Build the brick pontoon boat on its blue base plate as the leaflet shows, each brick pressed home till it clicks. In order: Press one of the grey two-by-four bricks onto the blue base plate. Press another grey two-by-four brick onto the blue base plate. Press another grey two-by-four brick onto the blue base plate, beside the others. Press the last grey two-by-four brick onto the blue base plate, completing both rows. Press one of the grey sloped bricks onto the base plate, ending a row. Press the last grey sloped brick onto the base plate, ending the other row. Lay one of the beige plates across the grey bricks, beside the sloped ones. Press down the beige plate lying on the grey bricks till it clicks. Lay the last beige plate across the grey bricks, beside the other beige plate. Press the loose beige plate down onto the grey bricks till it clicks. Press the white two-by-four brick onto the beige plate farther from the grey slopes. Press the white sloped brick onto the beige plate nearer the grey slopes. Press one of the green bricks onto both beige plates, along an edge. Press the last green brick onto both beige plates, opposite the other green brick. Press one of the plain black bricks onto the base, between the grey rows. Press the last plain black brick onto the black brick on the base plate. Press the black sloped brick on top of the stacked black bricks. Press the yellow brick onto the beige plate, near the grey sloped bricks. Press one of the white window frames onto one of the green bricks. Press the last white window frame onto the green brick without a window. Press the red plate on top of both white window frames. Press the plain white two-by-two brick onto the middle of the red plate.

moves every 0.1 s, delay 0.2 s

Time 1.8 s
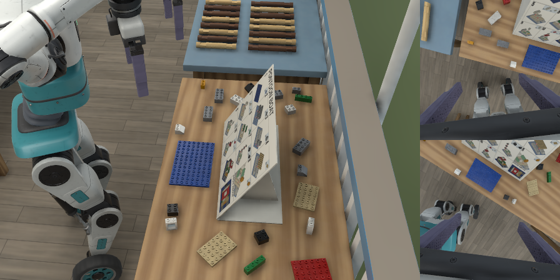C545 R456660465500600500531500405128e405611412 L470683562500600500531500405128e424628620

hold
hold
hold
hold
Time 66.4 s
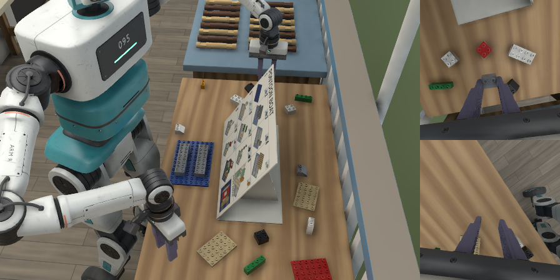C545 R471750399500600500435500576039e403670370 L547750573501600500401501517030e495655617

L452493479500498501500
L452493479
L454495476499499501500
L456497473500499501500
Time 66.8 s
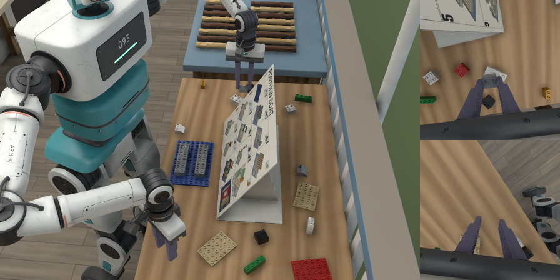C545 R471750399500600500435500576039e403670370 L526747563501600500401501515030e487656622

L462501467500499501500
L468505460500499501500
L475510456500498501500e550498464
L480513454e553499453
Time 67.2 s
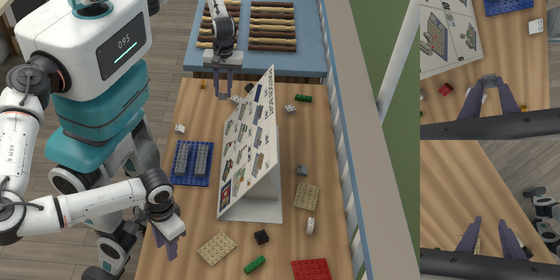C545 R471750399500600500435500576039e403670370 L508746550501600500401501513030e490656621

L482513453499499500500e548504447
L480514454499498501500e541508445
L482513457
L486511461
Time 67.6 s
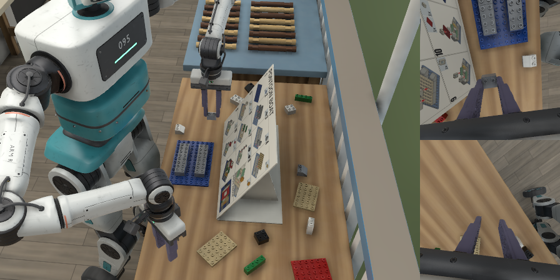C545 R471750399500600500435500576039e403671370 L499752529500600501401500511030e512656600

L492508468
L497506477
L500503487
hold
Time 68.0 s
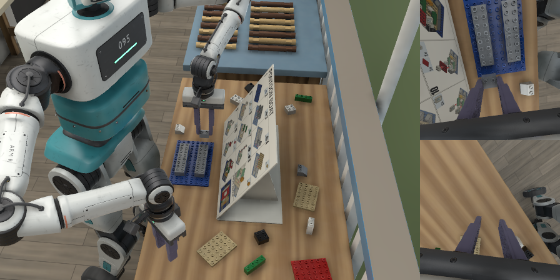C545 R471750399500600500435500576039e403671370 L494756514500600501400500510030e523661578

hold
hold
L499510501
L498518501500499500500
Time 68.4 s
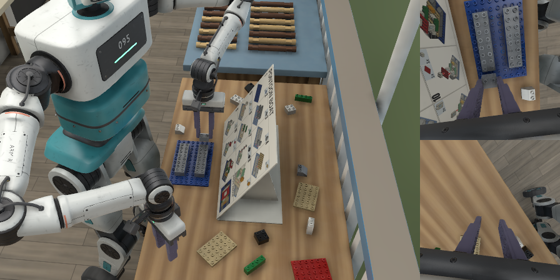C545 R471750399500600500435500576039e403671370 L494757512500600500400500510030e524662575

L499515499
L500507498
L500504498
L500505499
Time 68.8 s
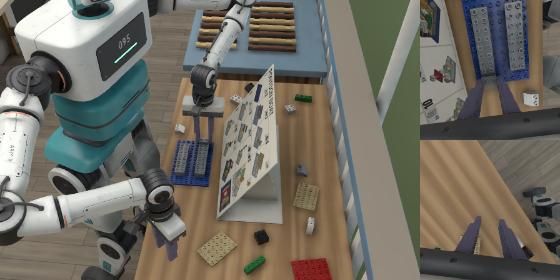C545 R471750399500600500435500576039e403671370 L494762511500600500400500509030e524666574

L500509500
L500512500
L500513500500500500500
hold
